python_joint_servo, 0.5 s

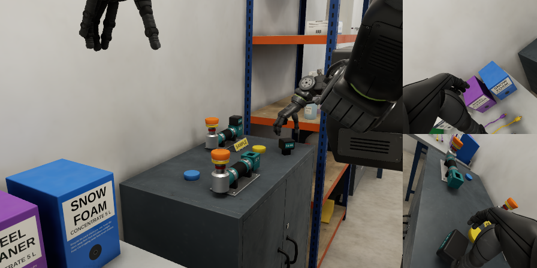R joints 113 107 -123 96 116 -60 -64, 358 -507 997, 0 0 -100, 73 69 0, 68, tips 13 -1 105, 20 79 106, 5 79 105, -9 34 55, -18 33 50. L joints 30 128 -7 106 125 -69 9, 375 421 1362, 0 0 -100, -100 0 0, 81, tips 13 10 103, 18 -89 104, 3 -90 105, -11 -90 102, -24 -88 86. Torso joints 809. Base. Camera 34 833 1369, 45 -85 -27, -88 -47 -1
right.servo_j([1.978, 1.861, -2.151, 1.667, 2.018, -1.044, -1.114])
right.gripper.move(0.068)
right.move_thumb(0.013, -0.001, 0.105)
right.move_index(0.020, 0.079, 0.106)
right.move_middle(0.005, 0.079, 0.105)
right.move_ring(-0.009, 0.034, 0.055)
right.move_little(-0.018, 0.033, 0.050)
left.servo_j([0.526, 2.235, -0.114, 1.844, 2.181, -1.198, 0.157])
left.gripper.move(0.081)
left.move_thumb(0.013, 0.010, 0.103)
left.move_index(0.018, -0.089, 0.104)
left.move_middle(0.003, -0.090, 0.105)
left.move_ring(-0.011, -0.090, 0.102)
left.move_little(-0.024, -0.088, 0.086)
torso.move(0.809)
base.move(0.000, 0.000, 0.000)

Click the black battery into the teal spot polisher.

right.servo_j([1.909, 1.801, -2.259, 1.604, 2.130, -0.901, -1.245])
right.gripper.move(0.054)
right.move_thumb(0.012, 0.006, 0.105)
right.move_index(0.020, 0.072, 0.106)
right.move_middle(0.005, 0.070, 0.105)
right.move_little(-0.017, 0.033, 0.050)
left.servo_j([0.530, 2.233, -0.118, 1.848, 2.179, -1.196, 0.158])
torso.move(0.810)
